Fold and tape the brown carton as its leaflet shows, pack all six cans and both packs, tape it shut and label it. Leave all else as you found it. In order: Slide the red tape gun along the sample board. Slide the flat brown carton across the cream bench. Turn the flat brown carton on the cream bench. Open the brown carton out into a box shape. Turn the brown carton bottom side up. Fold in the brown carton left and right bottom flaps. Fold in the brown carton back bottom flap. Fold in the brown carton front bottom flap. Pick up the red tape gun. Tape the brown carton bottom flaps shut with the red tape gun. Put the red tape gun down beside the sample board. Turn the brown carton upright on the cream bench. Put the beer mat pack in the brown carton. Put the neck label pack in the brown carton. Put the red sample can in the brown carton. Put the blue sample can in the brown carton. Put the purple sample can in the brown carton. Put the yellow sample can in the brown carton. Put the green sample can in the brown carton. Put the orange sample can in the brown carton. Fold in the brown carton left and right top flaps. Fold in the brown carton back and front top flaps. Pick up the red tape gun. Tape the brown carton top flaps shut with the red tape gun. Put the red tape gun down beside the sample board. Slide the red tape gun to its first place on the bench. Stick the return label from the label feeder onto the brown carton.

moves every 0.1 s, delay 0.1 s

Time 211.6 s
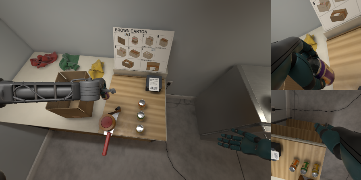C562 R590615265423531556530595489029t556603575i527643597m505653602r482645597e608622163 L444632319496600494519495402045t515485624i524424626m506424625r490458556e369560262 E510562

L439475503497506502500
L438478503497506502500
L436483503497505502500
L435488503498505502500
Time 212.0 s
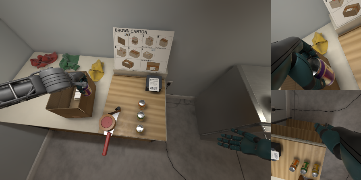C562 R590615265423531556530595489029t556603575i527643597m505653602r482645597e608622163 L419623319493599491511491401045t515485624i524424626m506424625r490458556e356565239 E510562

L434494503498504502500
L437499503499504502500
L447510502498502502500e496513472
L459521500498501503500
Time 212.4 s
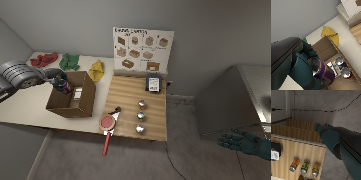C562 R590615265423531556530595489029t556603575i527643597m505653602r482645597e608622163 L396622320491599489506490401045t515485624i524424626m506424625r490458556e353570223 E510562

L475534498497501504500
L486544495496501504500
L493549495496501503500
L494550496497501503500
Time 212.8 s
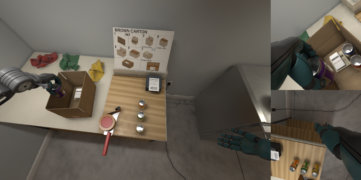C562 R590615265423531556530595489029t556603575i527643597m505653602r482645597e608622163 L386636319486598484506485401045t515485624i524424626m506424625r490458556e353571223 E510562

L495549497498500502500
L496547498
L497544499
L496541500
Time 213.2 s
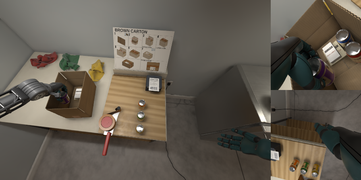C562 R590615265423531556530595489029t556603575i527643597m505653602r482645597e608622163 L384659318484597482506482402045t515485624i524424626m506424625r490458556e354570229 E510562

L496536501
L497530502
L497524505
L497519509
